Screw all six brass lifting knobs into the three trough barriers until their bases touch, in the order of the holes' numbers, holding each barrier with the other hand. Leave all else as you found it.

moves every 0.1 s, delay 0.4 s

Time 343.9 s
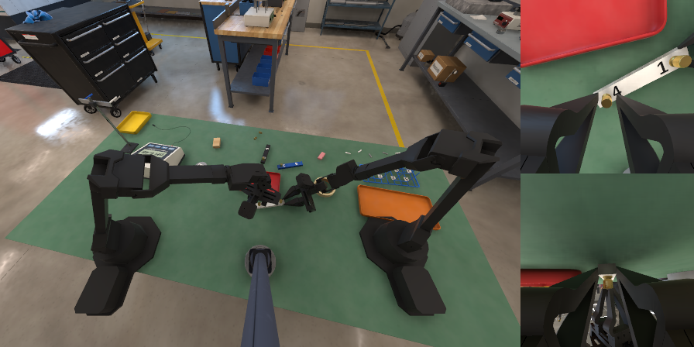C555 R520661327419557485518501402019 L495658326497600500597503475021 E500555

L505492502503423498500
L505492502503423498500
L505492502503423498500
L505492502503423498500
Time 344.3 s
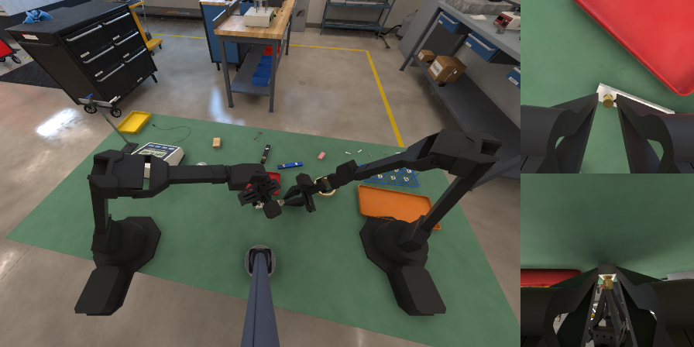C555 R520661327419557485518501402019 L495658326496600499580504560021 E500555

L505492502503422498500
L505491502503422498500
L505491503503423498500
L505491503503423497500
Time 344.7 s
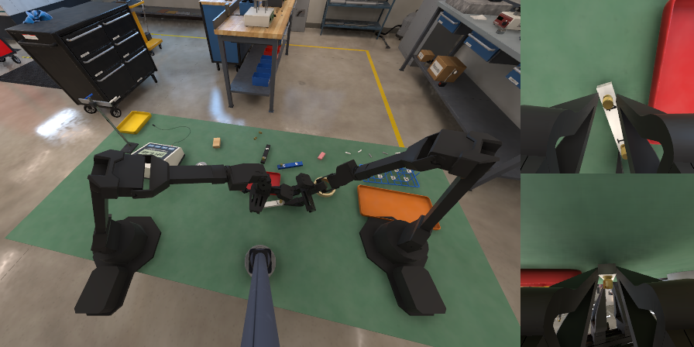C555 R520661327419557485518501402019 L495658326495600499504501600021 E500555

L505491503503423497500
L505491503503423497500
L504491503503423498500
L503491503503422498500
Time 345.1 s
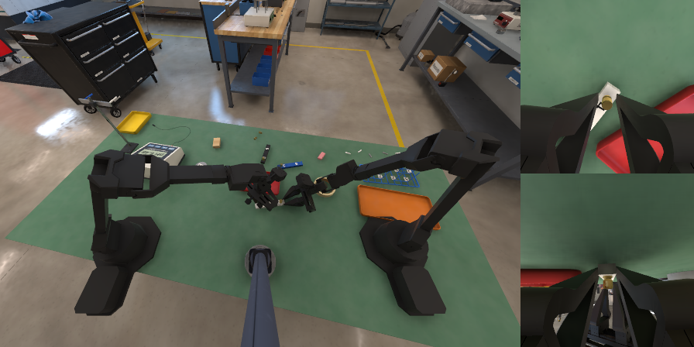C555 R520661327419557485518501402019 L494658326495600499424497565021 E500555

L503491503503423498500
L503491503503423498500
L503491503503423498500
L503491503503423498500
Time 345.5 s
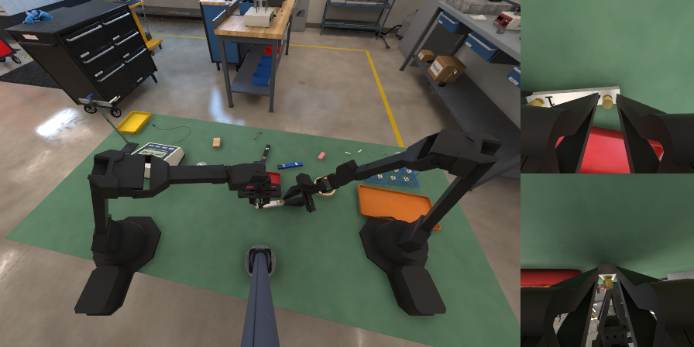C555 R520661327419557485518501402019 L495658326496600499402496481021 E500555

L503491503503427498500
L503491503502447498500
hold
hold
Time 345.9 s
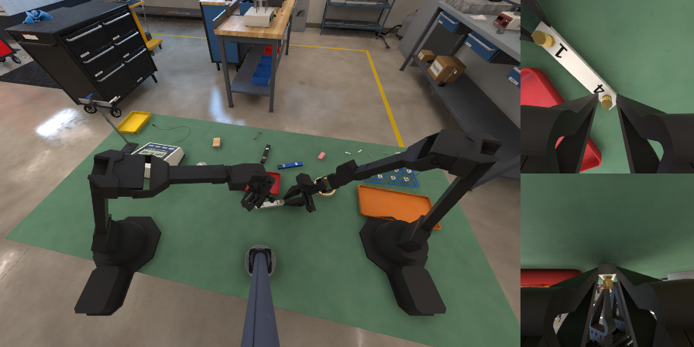C555 R520661327419557485518501402019 L495658326496600499453498412021 E500555

L503491503501496498500
L503491503501498498500
hold
L503491503501499498479
